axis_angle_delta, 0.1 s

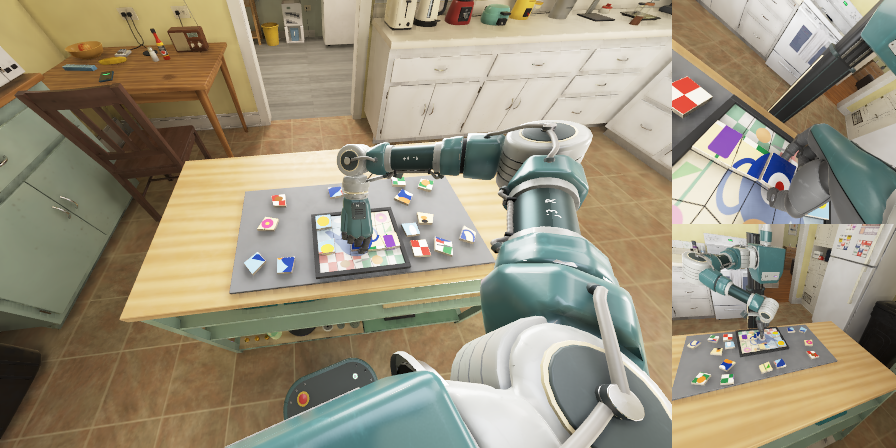R 406 -195 43, 3 3 -100, -97 25 -2, 25, tips 15 19 125, 15 74 125, 7 45 63, -10 43 56, -22 42 51. Base. Camera 122 -29 573, 55 -19 -81, -33 -94 0

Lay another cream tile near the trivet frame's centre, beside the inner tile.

position: 0.0 0.0 -0.9; gripper: 1.0; thumb: 0.1 0.9 -0.2; index: 0.1 -0.8 -0.1; middle: 0.0 0.0 0.1; ring: 0.0 0.0 0.0; little: 0.1 -0.1 0.1
base: 0.0 0.0 0.0
